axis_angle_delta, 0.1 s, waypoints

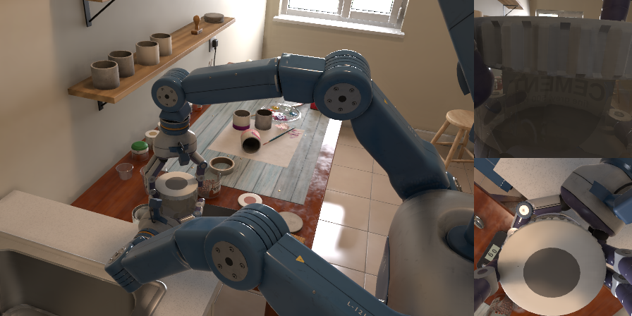R 628 -136 288, 1 0 -100, 73 68 1, 88, tips 0 -55 146, 12 50 147, -12 50 147. L 631 -167 229, 0 -100 0, -100 0 0, 66, tips 0 49 144, 12 -34 146, -12 -35 146. Camera 293 522 832, 24 -81 -53, -95 -32 5

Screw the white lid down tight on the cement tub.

right position: 0.1 0.1 0.1; rotation: 0.03 0.00 -1.00 30.6; gripper: 7.4; thumb: 0.0 2.9 -0.2; index: 0.0 -2.0 -0.1; middle: 0.0 -2.0 -0.1
left position: 0.1 0.0 0.0; rotation: 0.36 0.27 0.89 0.2; gripper: 5.1; thumb: 0.0 -2.5 -0.2; index: 0.0 2.1 -0.5; middle: 0.0 2.1 -0.4
